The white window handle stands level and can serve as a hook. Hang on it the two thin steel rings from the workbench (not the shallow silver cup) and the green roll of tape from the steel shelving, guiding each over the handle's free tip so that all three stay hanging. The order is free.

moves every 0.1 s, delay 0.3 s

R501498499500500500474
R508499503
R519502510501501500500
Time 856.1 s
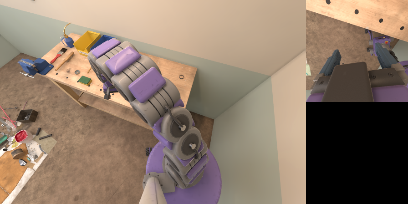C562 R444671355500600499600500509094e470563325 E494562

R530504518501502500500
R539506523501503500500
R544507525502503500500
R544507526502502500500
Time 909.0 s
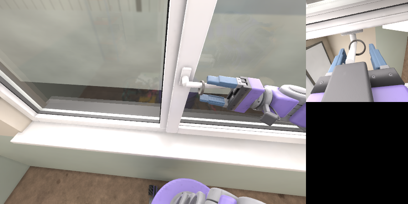C548 R541561322404500527500600500062e597549248 E505548

R465495481500502500500e471490478
R457494492500502500500e468486488
R455494499500503499500e470491491
R453494500500503500500e472497491
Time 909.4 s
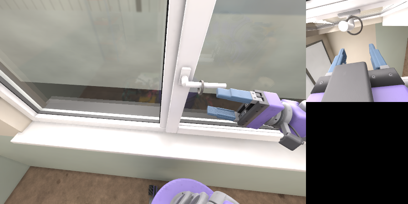C548 R538561307404499528500600501062e589549232 E505548

R457494500500503500500e470493493
R467495500500503500500e472490495
R478497500e481493497
R490498500500501500500e491497498
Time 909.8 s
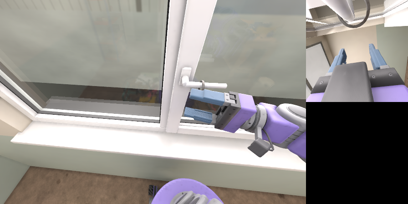C548 R521559307405500532500600500062e580547230 E505548

R498498500e497500498
hold
hold
hold
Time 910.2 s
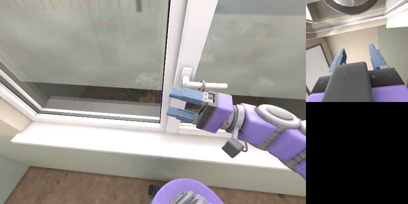C548 R511558307406500535500600500062e572544228 E505548

hold
R502499500
hold
hold
hold
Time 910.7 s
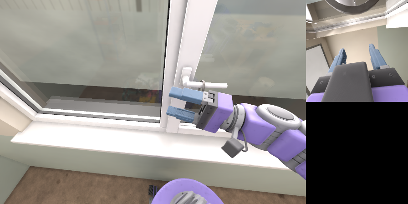C548 R511558307406500535500600500062e572544228 E505548

B500502500
B500508500
B500516500
B500526500
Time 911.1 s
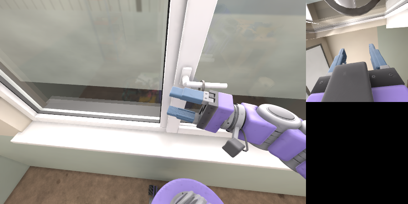C548 R511558307406500535500600500062e572544228 E505548

B500535500
B500544500
B500551500
B501557499
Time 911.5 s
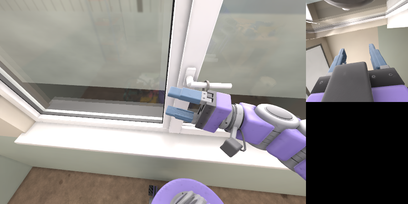C548 R509558307406499534499600500062e568544229 E505548

B501561499
B500565500
B500567500
B500569500
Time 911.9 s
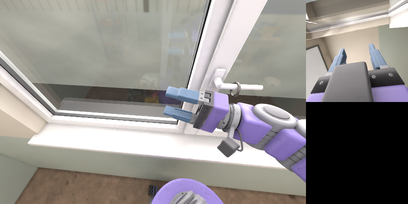C548 R509558307406500534500600500062e569544229 E505548

B500568500
B500567500
B501563500
B501559499
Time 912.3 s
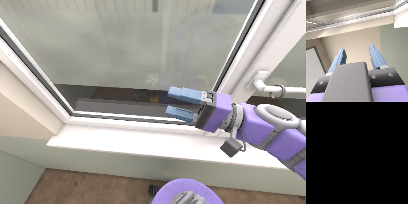C548 R511558307406500535500600500062e571544229 E505548

B500554499
B500546500
B500539500
B500530500
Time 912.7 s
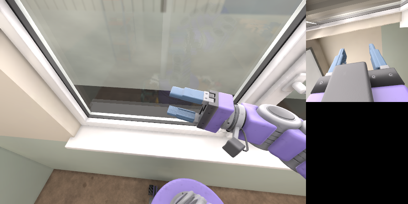C548 R512558307406500535500600500062e574544228 E505548

B500522500
B500512500
B500505500
B499504500
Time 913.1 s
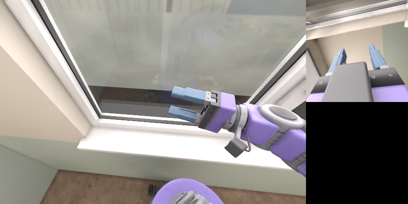C548 R513557307406500535500600500062e576544228 E505548

B498509501
B498515501
B497521501
B495525501
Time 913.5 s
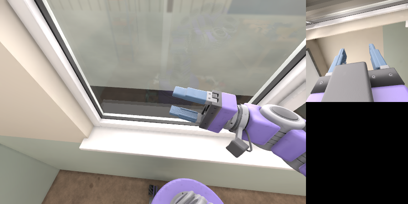C548 R512558307406499535499600500062e572544228 E505548

B494530501
B494534502
B493538502
B492542502
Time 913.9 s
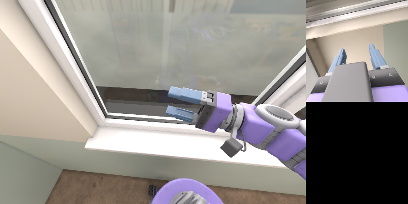C548 R510558307406500534500600500062e572544229 E505548

B491546502
B490551503
B490555503
B490557503
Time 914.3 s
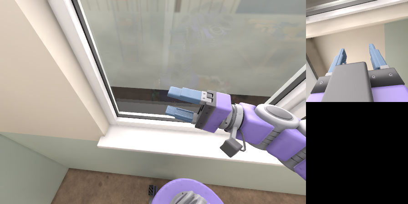C548 R510558307406500535500600500062e570544229 E505548

B489561503
B488564503
B487567504
R497499500 B487568504
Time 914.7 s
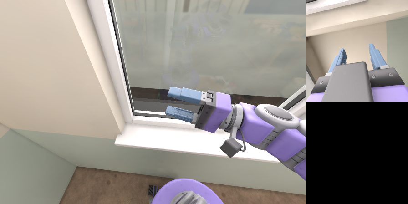C548 R510558307406500535500600500062e574544229 E505548

B487570503
B486571503
B486572504
B486573504
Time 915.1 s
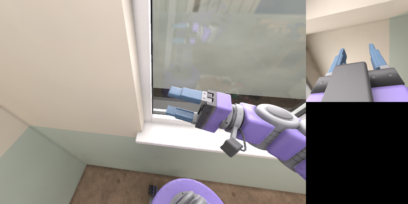C548 R511558307406500535500600500062e571544229 E505548

B486573504
B486574504
B487573504
B487573504
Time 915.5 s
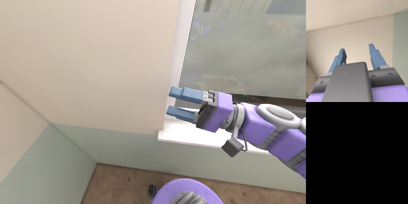C548 R511558307406500535500600500062e571544228 E505548

B487571503
B486570503
B487569504
B488566504
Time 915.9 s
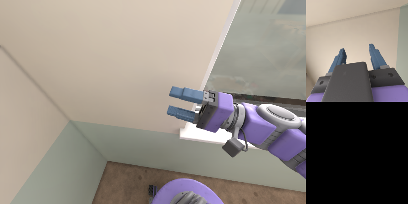C548 R511558307406500535500600500062e572544228 E505548

B488563503
B488561503
B489557503
B490553503
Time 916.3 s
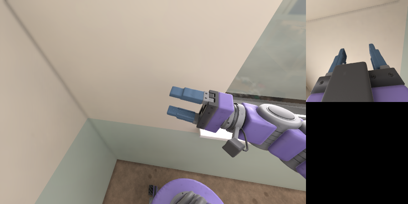C548 R512558307406500535500600500062e576544229 E505548

B491549502
B492546502
B492542502
B493538502
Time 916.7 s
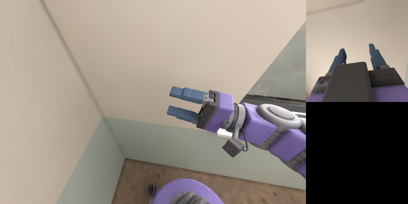C548 R512558307406500535500600500062e573544228 E505548

B494533502
B495528502
B495524501
B496519501
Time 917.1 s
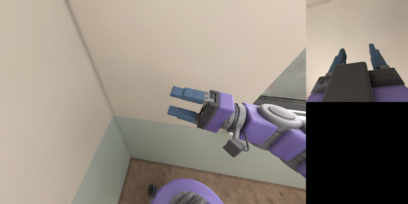C548 R512557307406500535500600500062e574544228 E505548

B497513501
B499508500
hold
hold
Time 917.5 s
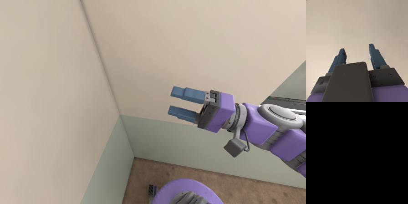C548 R512557307406500535500600500062e574544228 E505548

hold
hold
hold
hold
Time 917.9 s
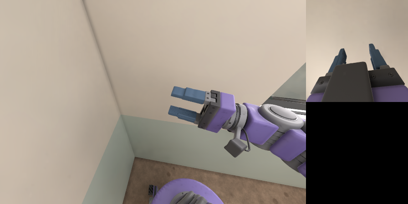C548 R512558307406500535500600500062e573544228 E505548

B499500500
B496501501
B492501501
B488502501
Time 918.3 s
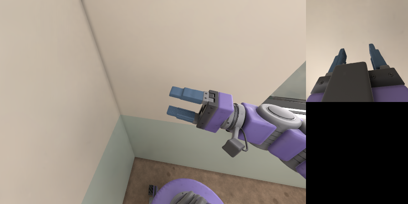C548 R511558307406500535500600500062e572544228 E505548

B483503502
B479504503
B475505504
R499499499 B471506504
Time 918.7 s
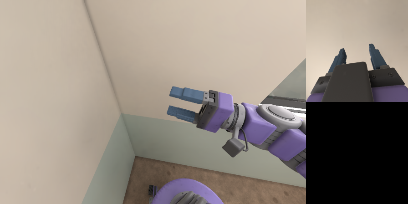C548 R511558307406500535500600500062e572544229 E505548

B466507504
B463508505
B459508506
B456508506
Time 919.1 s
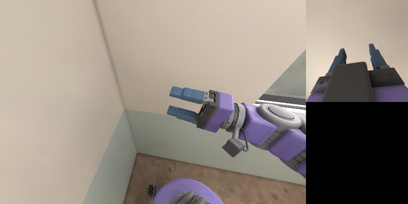C548 R511558307406500535500600500062e572544228 E505548

B451509507
B449510507
B445511507
B443511508
